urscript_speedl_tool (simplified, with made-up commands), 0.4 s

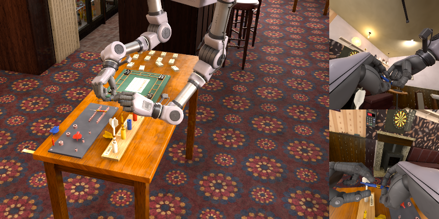R -204 751 1277, 23 88 -42, -66 -18 -73, 0, tips 15 37 108, 22 54 110, 5 44 69, -11 41 62, -27 38 56. L -161 735 1266, -93 19 33, 34 79 51, 18, tips 15 -30 125, 22 -63 125, 5 -63 126, -11 -41 66, -27 -38 59. Base. Camera 940, 1 52 85, 100 -2 0

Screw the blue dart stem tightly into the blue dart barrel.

right: speedl(in_tool([0.000, 0.000, 0.000, 0.00, 0.00, 0.00]), a=5)
right: rq_move(255)
right: set_thumb([0.000, 0.000, 0.000])
right: set_index([0.000, 0.000, 0.000])
right: set_middle([0.000, 0.000, 0.000])
right: set_ring([0.000, 0.000, 0.000])
right: set_little([0.000, 0.000, 0.000])
left: speedl(in_tool([0.002, 0.002, -0.002, 0.04, -0.04, -0.01]), a=5)
left: rq_move(220)
left: set_thumb([0.000, -0.012, 0.000])
left: set_index([0.000, 0.007, -0.002])
left: set_middle([0.000, 0.008, 0.000])
left: set_ring([0.000, 0.000, 0.000])
left: set_little([0.000, 0.000, 0.000])
set_base([0.000, 0.000, 0.000])
